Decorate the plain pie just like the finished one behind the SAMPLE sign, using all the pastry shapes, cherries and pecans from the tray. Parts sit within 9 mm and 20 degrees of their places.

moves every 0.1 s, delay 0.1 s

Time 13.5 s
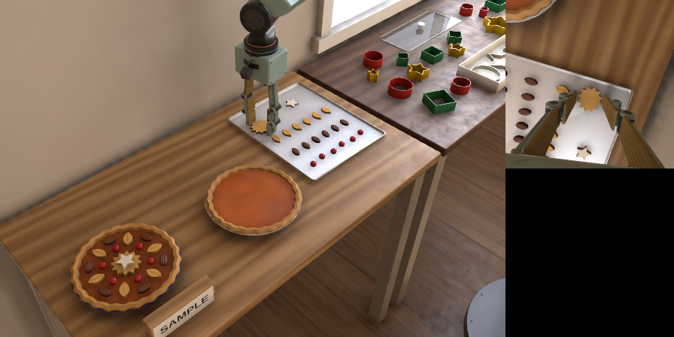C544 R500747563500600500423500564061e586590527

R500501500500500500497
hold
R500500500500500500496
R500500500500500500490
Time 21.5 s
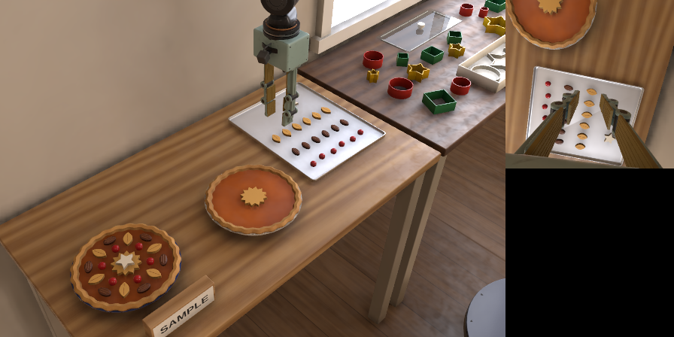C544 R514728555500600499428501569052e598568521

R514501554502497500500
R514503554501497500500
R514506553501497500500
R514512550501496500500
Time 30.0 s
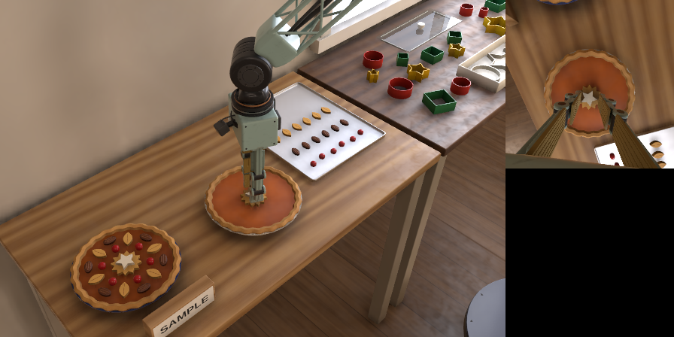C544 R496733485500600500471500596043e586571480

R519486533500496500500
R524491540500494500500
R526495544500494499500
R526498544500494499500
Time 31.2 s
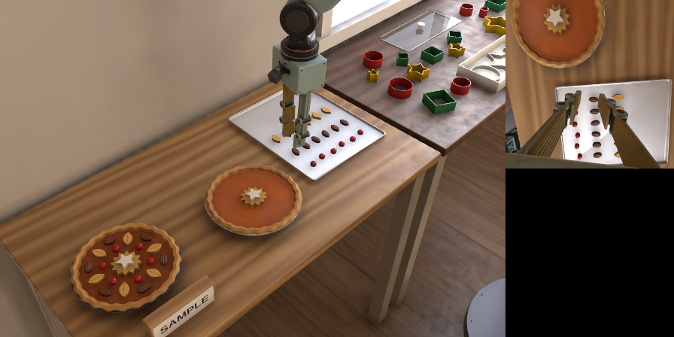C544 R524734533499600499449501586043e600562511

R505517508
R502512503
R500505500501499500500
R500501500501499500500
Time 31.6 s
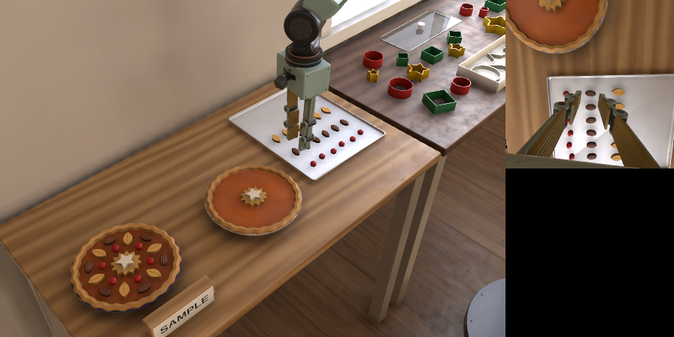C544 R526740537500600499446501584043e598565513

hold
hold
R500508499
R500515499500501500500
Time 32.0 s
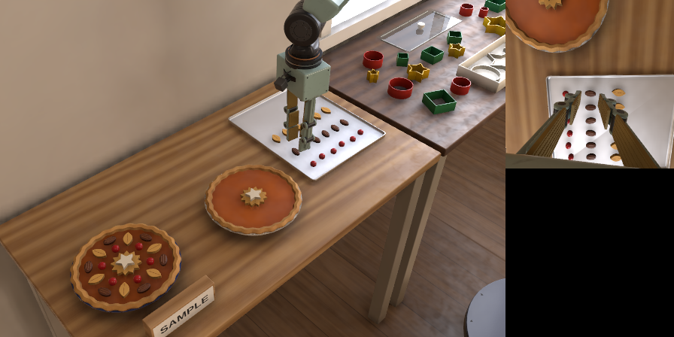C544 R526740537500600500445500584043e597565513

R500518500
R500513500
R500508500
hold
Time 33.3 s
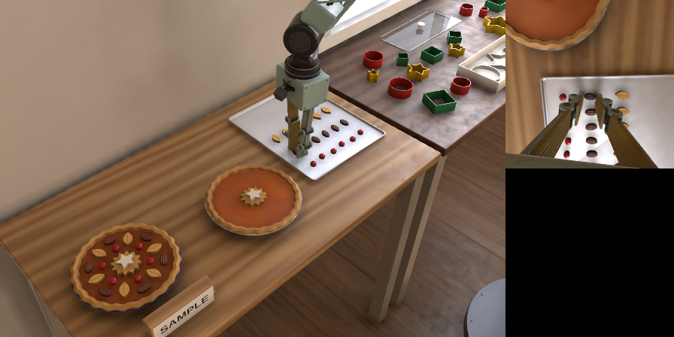C544 R526747536500600500446500584028e595569513

R497470494500496500500
R494467486500492500500
R487468472500488500500
R481474461500486499500
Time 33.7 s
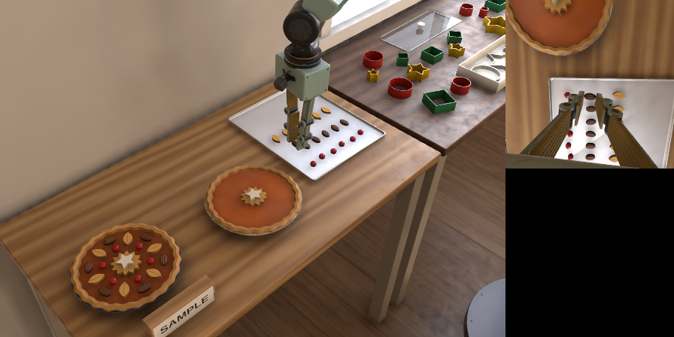C544 R524735533499600500440500580028e599561508

R477484453500484499500
R476490450500484499500
R476495448500484500500
R475498448499484500500
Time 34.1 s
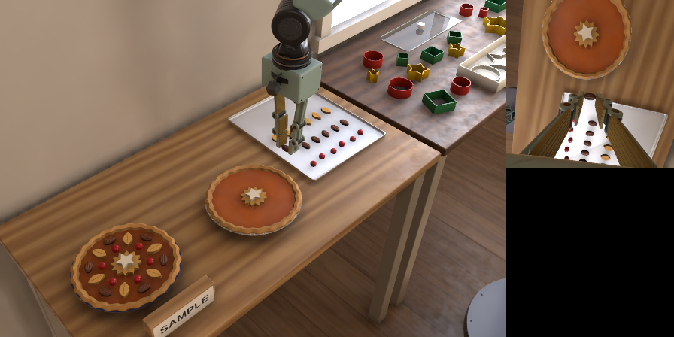C544 R515728513500600501424500564028e596561494

R476500448499484500500
R476500449499484501500
R476502448499484501500
R476503449499484501500
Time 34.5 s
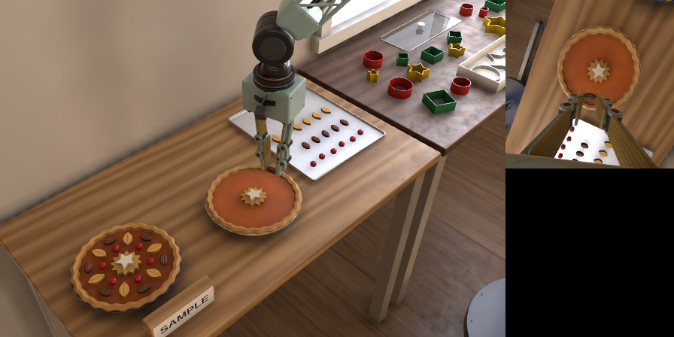C544 R505728491501600501411500545028e591565481

R476505451499484501500
R478507455498485501500
R482510463498486501500
R486512472499488501500
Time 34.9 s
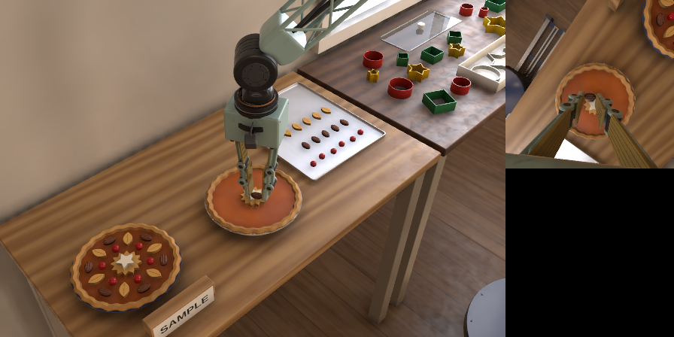C544 R496730472501600501403501524028e586571470

R492511483499492501500
R496510492499495501500
R499505499
R500502500
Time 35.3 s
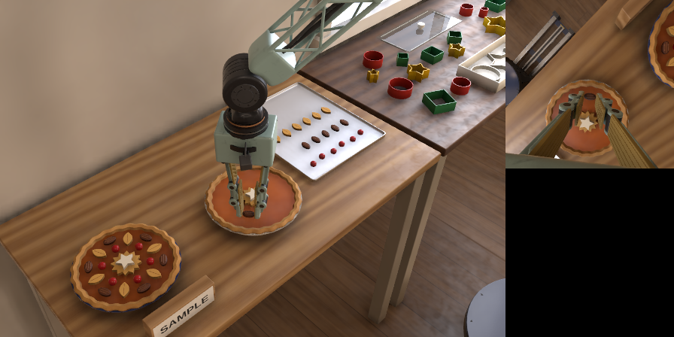C544 R493734465501600501401501513028e584575467

hold
R500500500499500501500
hold
hold
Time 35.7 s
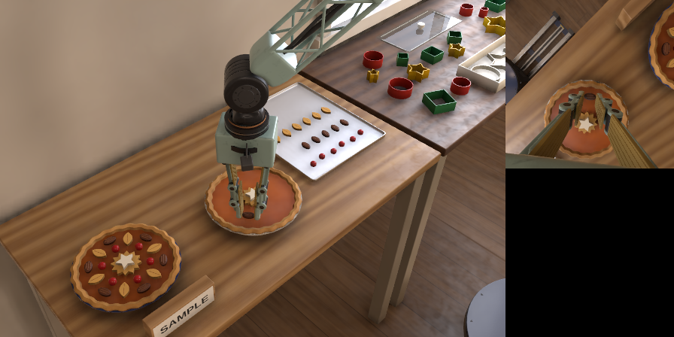C544 R493734465500600500401500513028e584574468

R500505500
R500509500
R500512500
R500511500
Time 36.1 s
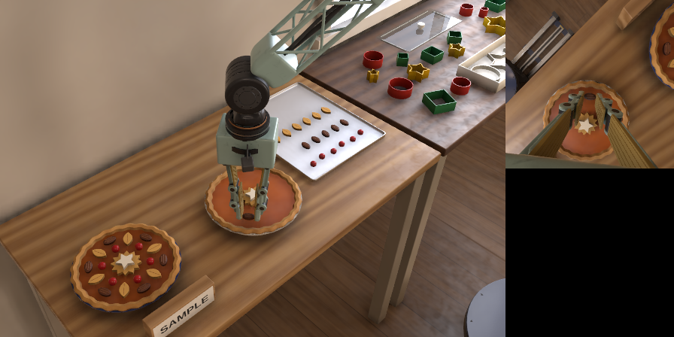C544 R493737465500600500401500513028e583576468

R500508500
R500504500500500500506
R500501500
hold
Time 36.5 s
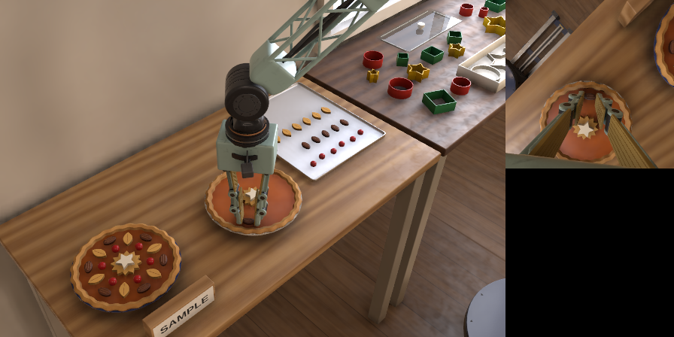C544 R493740465500600500401500513028e582577468

hold
hold
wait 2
R500492500
R501483502500501500500
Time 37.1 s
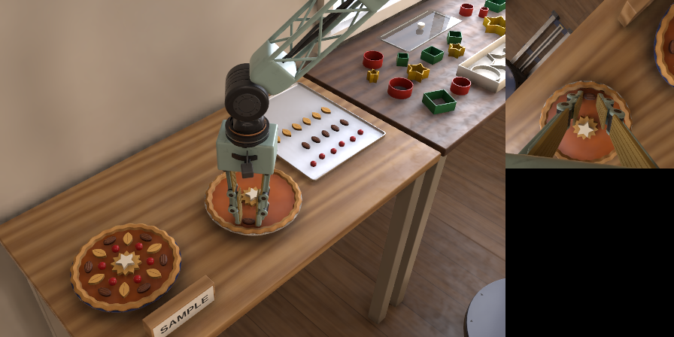C544 R493740465500600500401500513035e583577468

R505476510500503500500
R511478521500506500508
R518483534500510500500
R522487542500513499500
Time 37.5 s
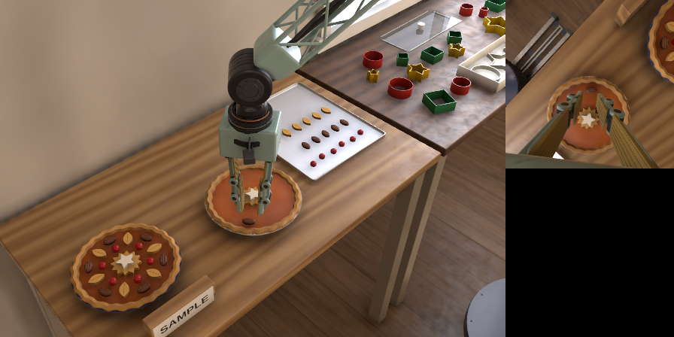C544 R496731471499600500402499519035e588569472

R523493547500513499500
R524497547500513499500
R525498547500513499500
R524499548500513499500
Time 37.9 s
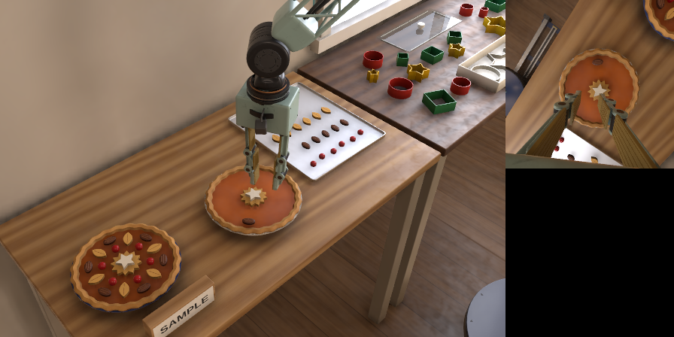C544 R506728490499600499407499537043e593562484

R524500548501513499500
R524500548501513499500
R524500547501513498500
R524502547501513498500
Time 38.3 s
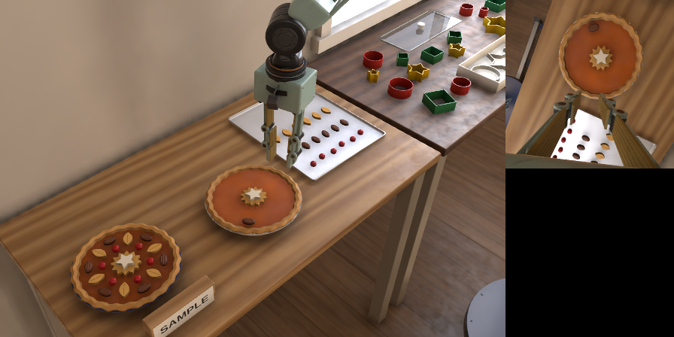C544 R515728510499600499416499554043e598559497

R524504546501513499500
R525506546501513499500
R523511545501513499500
R520517540501513499500
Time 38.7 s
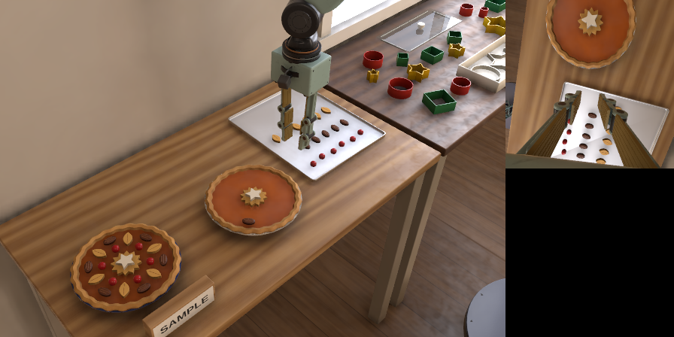C544 R525730529499600499428500569043e602558509

R515520529501512499500
R510521518502510499500
R504518509502507499500
R501512503
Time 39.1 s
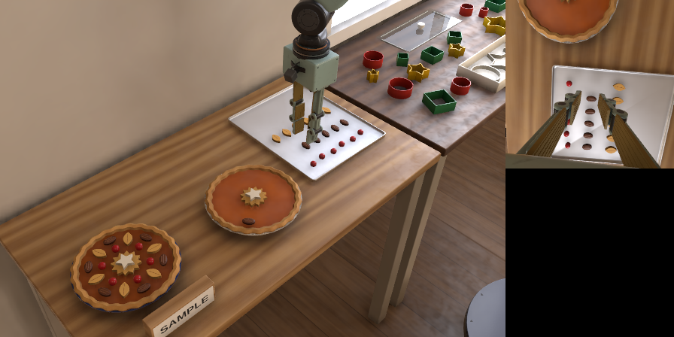C544 R531738541500600499440501580043e601562516

R500506501501501500500
hold
hold
hold
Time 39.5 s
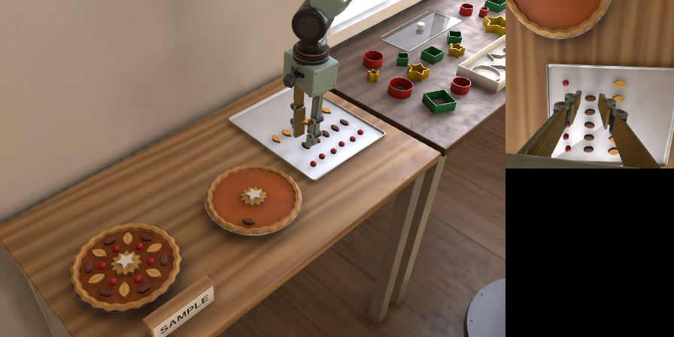C544 R531740541500600500441500581043e600563516

R500504500500496500500
R500509501500493500500
R499511501500494500500
R499509501
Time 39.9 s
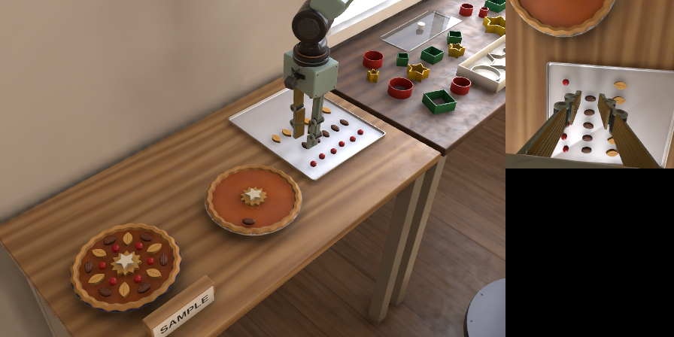C544 R531743541500600500436500577043e598565516

R500508500
R500510500
R500508500
R500505500
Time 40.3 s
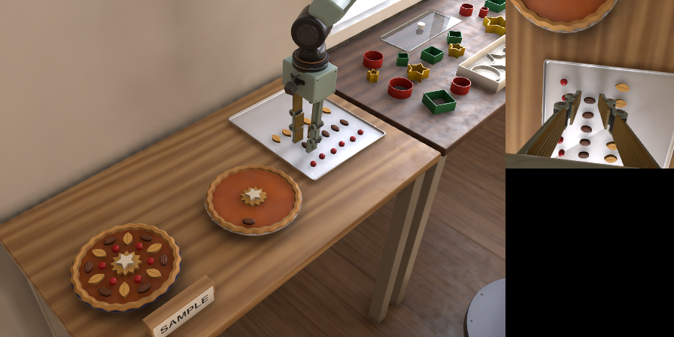C544 R531746541500600500436500577043e597568517

hold
hold
hold
R500500500500500500485
hold
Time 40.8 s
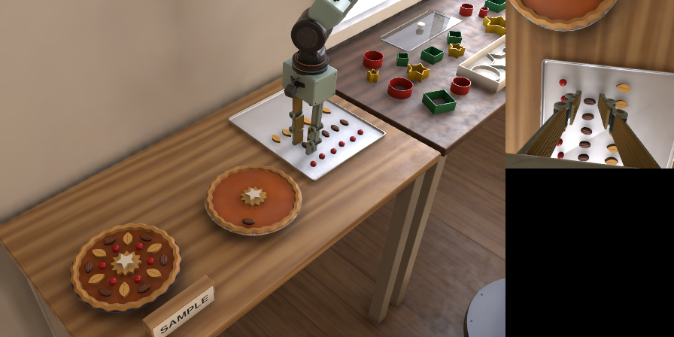C544 R531747541500600500436500577043e597568517

hold
hold
R500500500500500500497
hold
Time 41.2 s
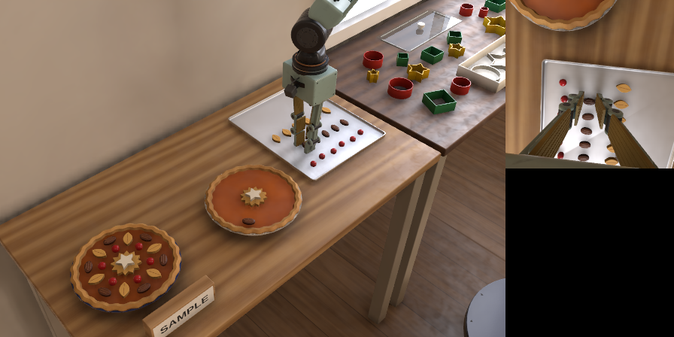C544 R531747541500600500436500577028e597568517

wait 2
R500493500
R500486499
R500477497500505500500
R498473493500510500500
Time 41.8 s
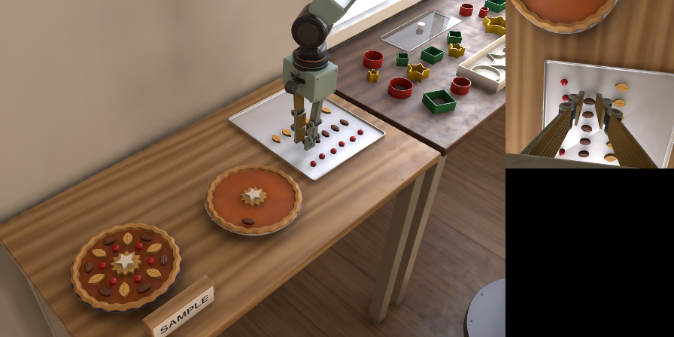C544 R531742541500600500438500578028e599564516

R495471485500515500500
R493473475500518500500
R490480467500519499500
R489485463500519499500
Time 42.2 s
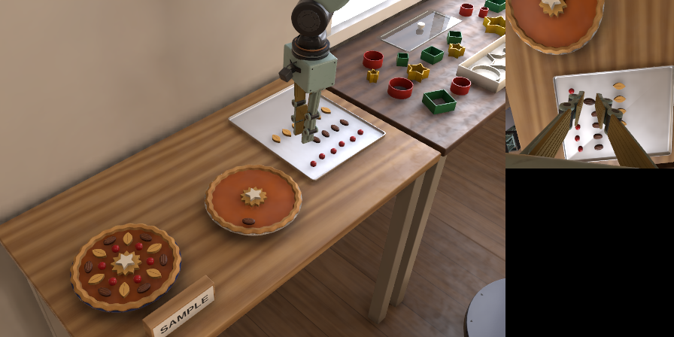C544 R528731532499600500458499591028e602557508

R487491462500519499500
R488494461499519500500
R488496460499519500500
R488498460499519500500
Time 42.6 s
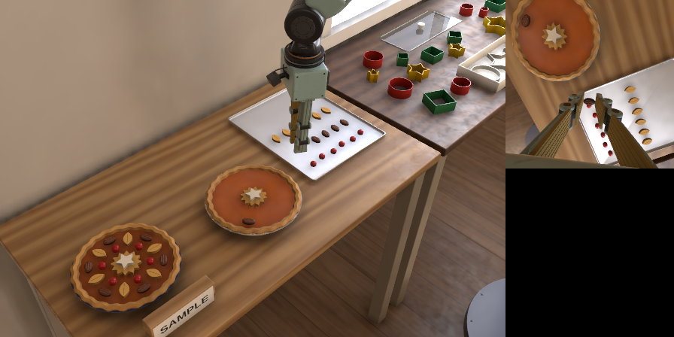C544 R523728515500600501485499599028e601556498

R487499459499519500500
R487500460499519500500
R488501460499520500500
R488501460499520500500
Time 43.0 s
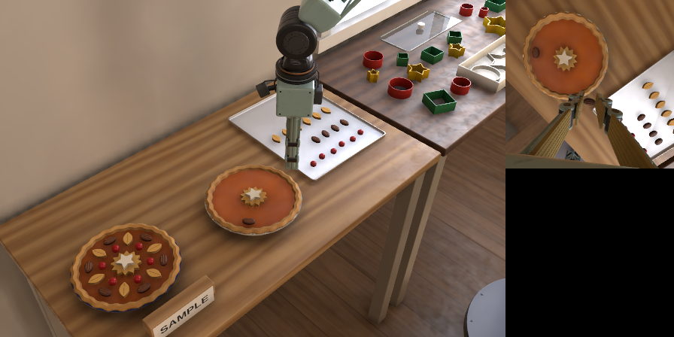C544 R518728499501600501514499599028e598557487

R488502460499519501500
R487504460499519501500
R489506462499519501500
R489508464499519500500
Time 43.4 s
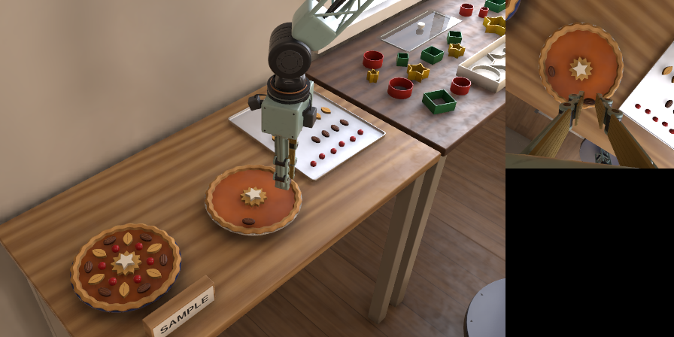C544 R513729482500600501541499591028e595560477

R492509472499517500500
R493510479499514501500
R497510488499510501500
R499508494499506501500
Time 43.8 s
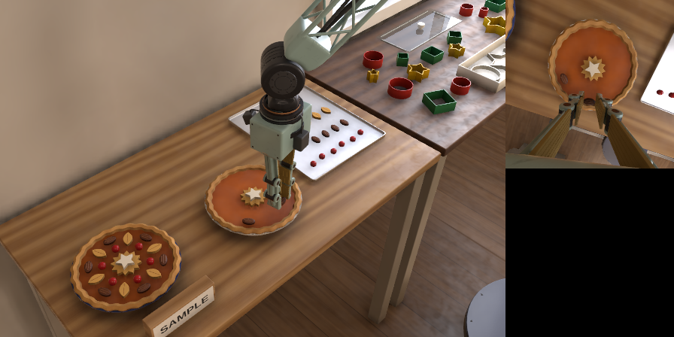C544 R511733473501600501559499581028e592563472

R500505499
hold
hold
hold
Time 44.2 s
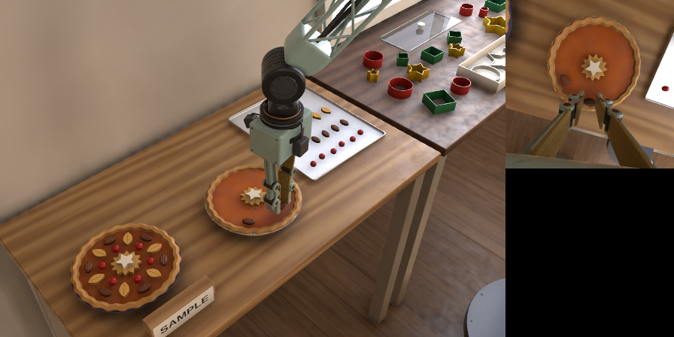C544 R511735472500600500561500579028e592564472

R500504500
R500509500
R500512500
R500511500
